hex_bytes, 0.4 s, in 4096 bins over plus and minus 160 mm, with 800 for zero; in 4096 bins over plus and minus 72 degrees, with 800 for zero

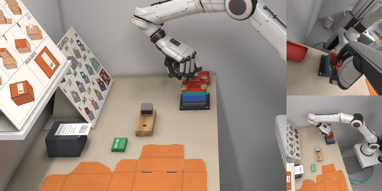R 93 794 1710, 4 100 -1, 90 -4 -42, 6, tips 20 46 154, 25 84 157, 9 63 91, -14 61 81, -31 58 74. Base. Camera 1677, -4 44 90, 100 9 0

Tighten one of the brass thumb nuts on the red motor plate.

8007FC7FA8037EA931FFF80A8237EB8067F27F680080D7F17F580F7F17F980D7F3800800800
